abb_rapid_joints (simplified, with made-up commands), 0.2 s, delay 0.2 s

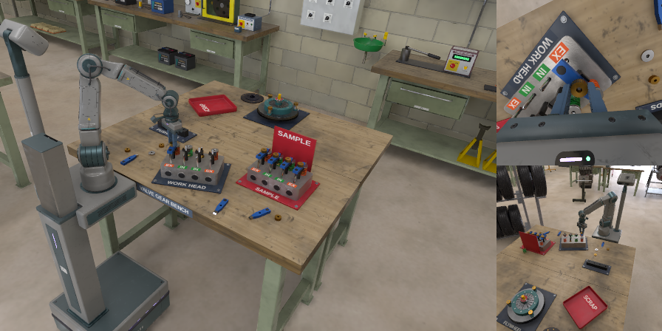R joints -47 18 -91 122 21 60 141, 365 -193 1134, 0 1 -100, 28 96 1, 28. Torso joints 590. Base. Camera -781 -1297 2050, 72 42 -55, 54 -84 6
MoveAbsJ [-46.9,17.8,-90.6,122.0,21.1,60.1,141.4], v10, fine, tool0;
g_MoveTo 28.3;
Set_torso [590.5];
Set_base [0.0,0.0,0.0];

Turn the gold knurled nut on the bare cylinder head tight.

MoveAbsJ [-46.4,11.1,-85.7,121.6,12.6,58.6,125.8], v150, fine, tool0;
g_MoveTo 39.3;
Set_torso [588.8];
